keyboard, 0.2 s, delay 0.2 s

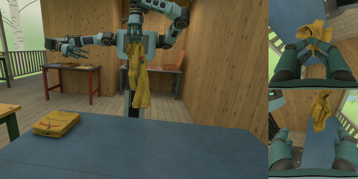R -332 73 955, 96 26 -11, -9 -7 -99, 112, tips 19 -66 131, 19 66 131, -19 66 131, -19 -66 131. L 2 -27 859, 6 100 -4, 48 0 87, 0, tips 19 1 130, 19 -9 132, -19 -7 132, -19 9 132. Base. Camera 533, 2 29 96, 100 -6 0

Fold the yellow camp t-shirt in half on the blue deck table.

R> a3 f4 i1 l2 L> a6 r9 w6 k1 e7
